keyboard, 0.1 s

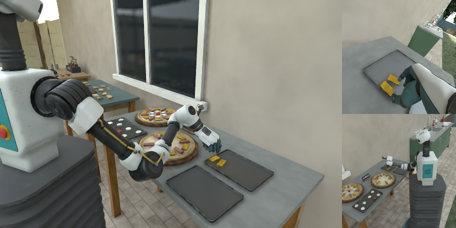R 197 510 851, 17 96 24, 82 0 -57, 23, tips 15 20 125, 15 74 126, 6 43 74, -10 40 66, -21 39 60. Base. Camera 585, 0 36 93, 100 0 0

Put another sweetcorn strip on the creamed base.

> d9 f5 s7 e1
